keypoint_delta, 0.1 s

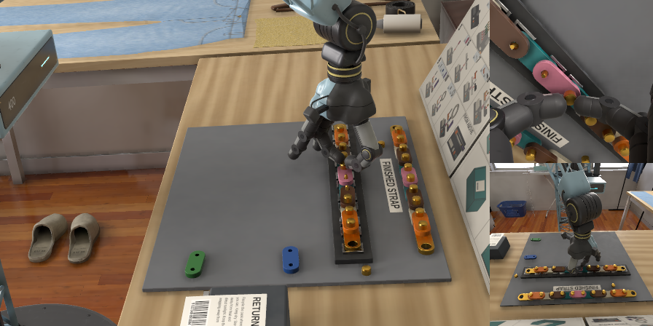R 125 708 1309, -3 100 3, -67 -4 74, 7, tips 0 -17 157, 30 103 173, 0 13 159, -30 95 176. Camera 1512, -4 47 88, 100 9 0

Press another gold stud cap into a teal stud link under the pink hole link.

R499502499496499505505499495t500515492i500505497m500477486r500500500
